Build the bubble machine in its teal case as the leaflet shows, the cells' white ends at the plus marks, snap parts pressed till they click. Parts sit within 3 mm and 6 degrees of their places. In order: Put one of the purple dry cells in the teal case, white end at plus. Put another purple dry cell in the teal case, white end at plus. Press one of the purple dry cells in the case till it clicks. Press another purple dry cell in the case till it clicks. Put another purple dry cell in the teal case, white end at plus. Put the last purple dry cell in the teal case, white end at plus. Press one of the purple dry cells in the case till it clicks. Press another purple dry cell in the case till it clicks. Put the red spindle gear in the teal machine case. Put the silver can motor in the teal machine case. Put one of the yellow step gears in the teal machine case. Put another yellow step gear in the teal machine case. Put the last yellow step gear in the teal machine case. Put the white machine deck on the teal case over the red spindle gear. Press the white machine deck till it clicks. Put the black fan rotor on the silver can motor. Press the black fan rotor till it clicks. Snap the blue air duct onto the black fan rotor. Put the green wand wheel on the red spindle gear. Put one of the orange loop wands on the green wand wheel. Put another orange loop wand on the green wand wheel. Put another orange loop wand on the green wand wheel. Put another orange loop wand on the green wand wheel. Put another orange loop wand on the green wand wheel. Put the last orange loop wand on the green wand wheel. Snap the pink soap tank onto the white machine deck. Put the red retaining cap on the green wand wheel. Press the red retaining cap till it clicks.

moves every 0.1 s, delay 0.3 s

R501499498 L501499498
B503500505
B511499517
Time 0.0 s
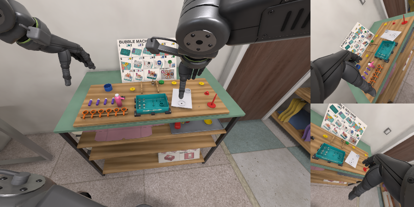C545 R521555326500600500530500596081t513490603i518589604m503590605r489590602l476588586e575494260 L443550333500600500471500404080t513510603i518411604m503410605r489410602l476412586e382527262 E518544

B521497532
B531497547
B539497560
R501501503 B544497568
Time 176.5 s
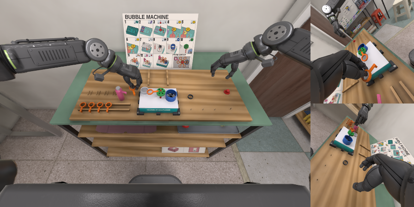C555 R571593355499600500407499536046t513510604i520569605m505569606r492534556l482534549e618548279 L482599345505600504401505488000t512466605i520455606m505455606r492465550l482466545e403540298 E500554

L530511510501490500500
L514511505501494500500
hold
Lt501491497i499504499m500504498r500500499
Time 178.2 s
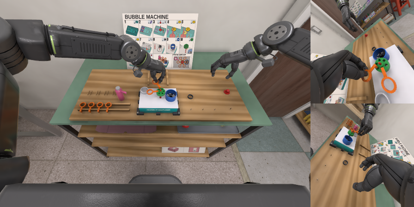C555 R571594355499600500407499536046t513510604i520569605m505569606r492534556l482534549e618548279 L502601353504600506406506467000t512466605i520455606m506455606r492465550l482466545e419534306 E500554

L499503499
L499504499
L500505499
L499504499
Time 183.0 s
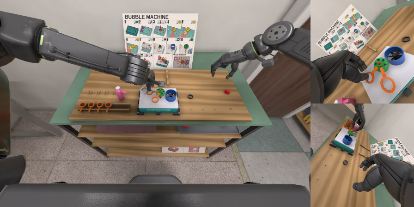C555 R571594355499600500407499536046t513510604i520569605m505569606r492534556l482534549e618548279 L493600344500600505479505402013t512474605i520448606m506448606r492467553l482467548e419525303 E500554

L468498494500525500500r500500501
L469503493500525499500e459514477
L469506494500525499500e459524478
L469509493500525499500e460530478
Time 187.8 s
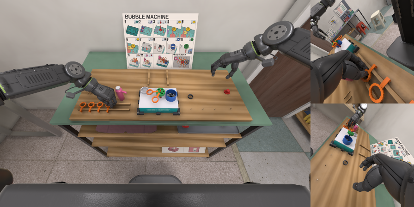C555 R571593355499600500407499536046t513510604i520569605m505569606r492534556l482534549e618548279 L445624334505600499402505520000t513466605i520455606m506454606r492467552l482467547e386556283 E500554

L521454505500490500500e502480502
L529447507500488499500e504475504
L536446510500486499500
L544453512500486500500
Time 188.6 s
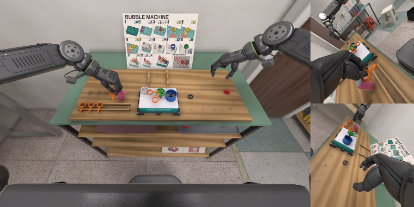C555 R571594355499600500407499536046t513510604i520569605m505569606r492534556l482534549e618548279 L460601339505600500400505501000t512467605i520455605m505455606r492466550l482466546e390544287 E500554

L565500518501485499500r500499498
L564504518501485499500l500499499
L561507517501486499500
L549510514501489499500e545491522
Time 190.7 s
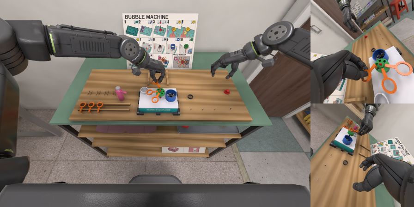C555 R571594355499600500407499536046t513510604i520569605m505569606r492534556l482534549e618548279 L502600353507600503406508468000t513467605i520455605m505455606r492464549l482466545e417535305 E500554

L499504498
L499505499
L499506499
L499504499
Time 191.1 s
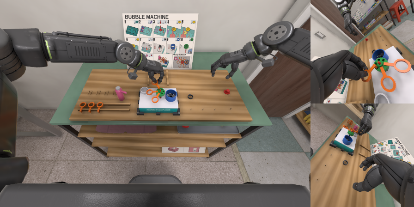C555 R571594355499600500407499536046t513510604i520569605m505569606r492534556l482534549e618548279 L502601352514599508405516473000t513467605i520455605m505455606r492465549l482466545e414539305 E500554

hold
hold
hold
L502502500498500505500
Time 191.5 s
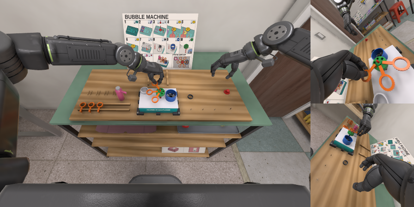C555 R571594355499600500407499536046t513510604i520569605m505569606r492534556l482534549e618548279 L501603352514599508405516473000t513467605i520455605m505455606r492464549l482466545e414540305 E500554

L503504501496500509500
L503504501496500509500
L502502500498498505500
L498501498499492502500
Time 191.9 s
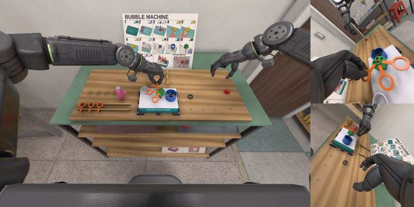C555 R571594355499600500407499536046t513510604i520569605m505569606r492534556l482534549e618548279 L502603352513599507405515473000t513467605i520455605m505455606r492465549l482466545e415540305 E500554

L494500497500485501500
L491500495500480500500
L491499494501477500500e518455491
L491499494500477500500t500492498m500504498e526451489
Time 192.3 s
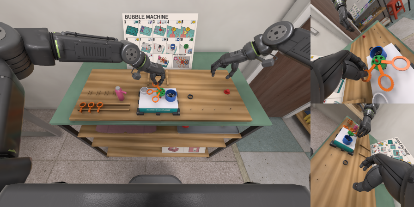C555 R571594355499600500407499536046t513510604i520569605m505569606r492534556l482534549e618548279 L502605353506600504405506468000t513467605i520455605m505455606r492465549l482466545e419535306 E500554

L491499493500477500500t500492497i499504499m500505497e524460490
L491499492499477500500t500491497r500500499l500499499e506483494
L492499491500476499500t500492498e489505499
L492499492500476499500e479520502
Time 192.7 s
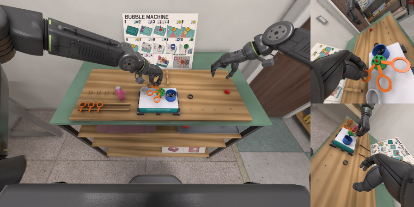C555 R571594355499600500407499536046t513510604i520569605m505569606r492534556l482534549e618548279 L499605352504600505416506446000t512467605i520455605m506455606r492465549l482466545e426520303 E500554

L493499492501476499500t501491497e481524504
L494499492501476500500m499504498e487520504
L495499491501476500500
L495499491500476500500
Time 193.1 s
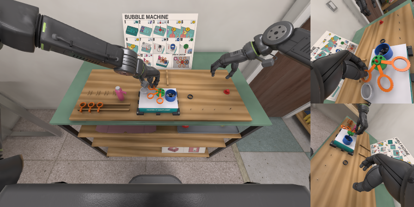C555 R571594355499600500407499536046t513510604i520569605m505569606r492534556l482534549e618548279 L497605349503600506434506425000t512467605i520456605m506455605r492465549l482465544e421523303 E500554

L495499491500477500500
L495499491500477500500
L496500490500478500500
L498500493500484500500
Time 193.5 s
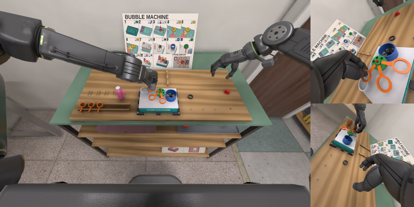C555 R571594355499600500407499536046t513510604i520569605m505569606r492534556l482534549e618548279 L495605347501600507457506410000t512466605i520455605m505455605r492465549l482465544e420527304 E500554

L499500495
Lt500493498
Lt500494498i499503499
Lm500503499r500500501l500501501
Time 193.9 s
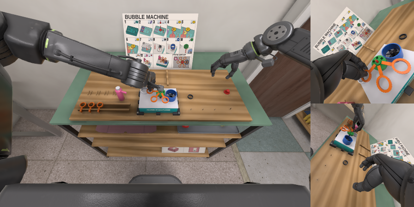C555 R571594355499600500407499536046t513510604i520569605m505569606r492534556l482534549e618548279 L494605344500600507478507403000t512466605i520455605m505455605r492465549l482465544e422527305 E500554

hold
L498500499501500497500t500497499i500501499m500502499e497501499
L497503499501500491500t500500501i501500500m500500499r500500499l500499499e488508498
L497504499501500489500t500501500i500499500m500499500l500499499
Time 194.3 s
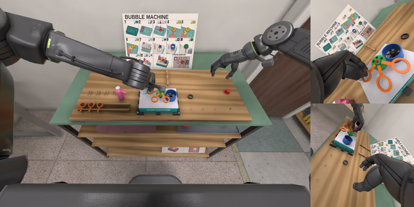C555 R571594355499600500407499536046t513510604i520569605m505569606r492534556l482534549e618548279 L494605344500600507479506402000t512467605i519455606m506455606r492465549l482466544e422527305 E500554

Lt500501500i500498500m500498500
L498501499500500496500t500502499i500498500m500498500
Lt500503500i500497500m500497500
L500493499500500503500t500505500i500495500m500495500r500500502l500500501
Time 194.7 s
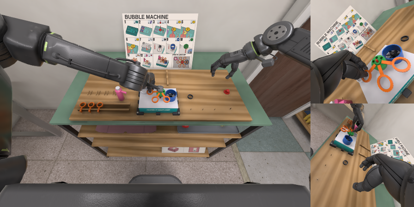C555 R571594355499600500407499536046t513510604i520569605m505569606r492534556l482534549e618548279 L494606344508599508480509402001t512468605i520454605m506454606r492465549l482465544e418530304 E500554

L501482499500500508500t500504500l501502504
L498476498500502510500r500503503
L492477497500506508500r500502503l500500503
L482483496500512504500r500501503l500500502
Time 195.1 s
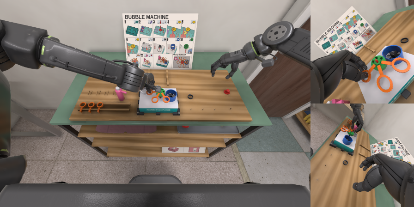C555 R571594355499600500407499536046t513510604i520569605m505569606r492534556l482534549e618548279 L494605344508599507480509402009t512472605i520450605m506449606r492465549l482465545e419528304 E500554

L473487495500517501500r500500502
L466492495499521500500r500500502
L464495494499524500500l500500501
L463499494500525500500e453515473
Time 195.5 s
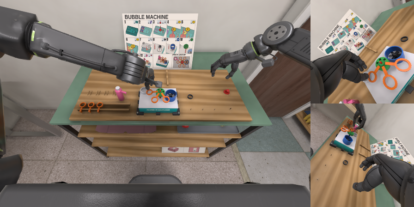C555 R571594355499600500407499536046t513510604i520569605m505569606r492534556l482534549e617548279 L490598343500600507471507404012t512473605i520448605m506448606r492467553l482467549e414523300 E500554

L464503494500525500500r500499501e453524473
L463507494500524500500e456531474
L463510494499524500500e461532474
L464511494499525500500e468530476
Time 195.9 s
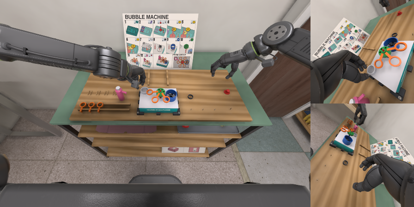C555 R571594355499600500407499536046t513510604i520569605m505569606r492534556l482534549e618548279 L479597342502600506447506416012t512473605i520448605m506448606r492467555l482467550e399527291 E500554

L465512494500525500500e474527478
L466513495500525499500e479523480
L466514495500525500500
L467515495500525500500
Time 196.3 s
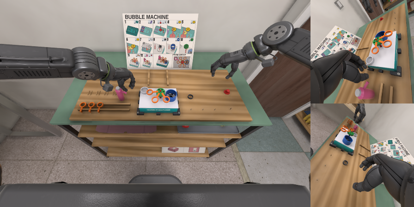C555 R571594355499600500407499536046t513510604i520569605m505569606r492534556l482534549e618548279 L468600340504600504426506433012t512473605i520448605m506448606r492466555l482467550e388537282 E500554

L468516494500525500500
L468517494500525500500
L468518494500526500500
L469518495500526500500
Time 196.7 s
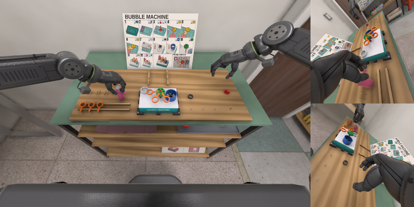C555 R571593355499600500407499536046t513510604i520569605m505569606r492534556l482534549e618548279 L457605338505600503410506456012t512473605i520448605m506448606r492466555l482467550e382544276 E500554

L469519495500525500500
L470519495500525500500
L471519495500524500500e504509506
L475517495500521500500e505506508
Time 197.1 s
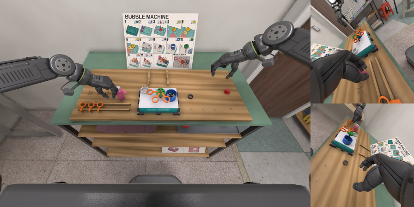C555 R571593355499600500407499536046t513510604i520569605m505569606r492534556l482534549e618548279 L446611336506600501401506484013t512473605i520448605m506448606r492466555l482467550e381550275 E500554

L481514496500516501500
L488509497500511501500
L494504498
hold
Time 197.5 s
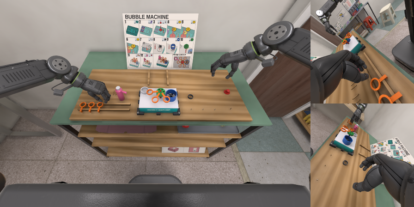C555 R571594355499600500407499536046t513510604i520569605m505569606r492534556l482534549e618548279 L437617335507600500401507510012t512473605i520448605m506448606r492466555l482467550e382553276 E500554

hold
hold
hold
hold
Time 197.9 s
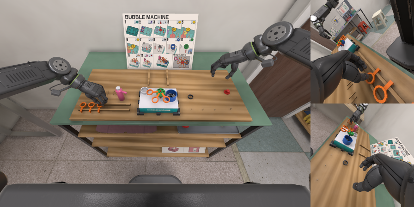C555 R571594355499600500407499536046t513510604i520569605m505569606r492534556l482534549e618548279 L435619334506600499402506517012t512473605i520448605m506448606r492466555l482467550e382554277 E500554

hold
L500505499500502500500
L500511499500503500500
L500514499500503500500
L499513499
L499508500
hold
